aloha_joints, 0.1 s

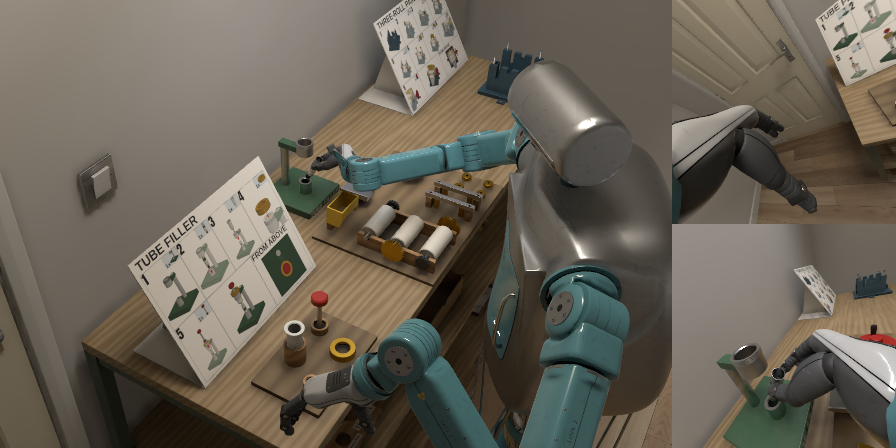R joints 26 51 -30 100 -12 -90 158, 533 -524 124, 79 -31 -53, -37 -93 0, 6, tips 16 31 124, 16 60 125, 6 45 63. L joints 35 63 2 127 64 -100 32, 431 369 284, 0 0 -100, -100 0 0, 96, tips 15 12 123, 21 -106 124, 4 -106 125. Torso joints 328. Base. Camera 379 1059 1248, 5 -77 -64, -100 -8 1
[0.616, 1.092, 0.027, 2.213, 1.113, -1.753, 0.559, 1.00, 0.015, 0.012, 0.123, 0.021, -0.106, 0.124, 0.004, -0.106, 0.125, 0.450, 0.888, -0.523, 1.739, -0.205, -1.571, 2.756, 0.07, 0.016, 0.031, 0.124, 0.016, 0.060, 0.125, 0.006, 0.045, 0.063, 0.328, 0.000, 0.000, 0.000]

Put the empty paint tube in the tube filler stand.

[0.617, 1.092, 0.027, 2.213, 1.114, -1.753, 0.559, 1.00, 0.015, 0.012, 0.123, 0.021, -0.106, 0.124, 0.004, -0.106, 0.125, 0.484, 0.845, -0.510, 1.667, -0.196, -1.551, 2.692, 0.00, 0.016, 0.040, 0.121, 0.017, 0.051, 0.123, 0.006, 0.045, 0.063, 0.327, 0.000, 0.000, 0.000]
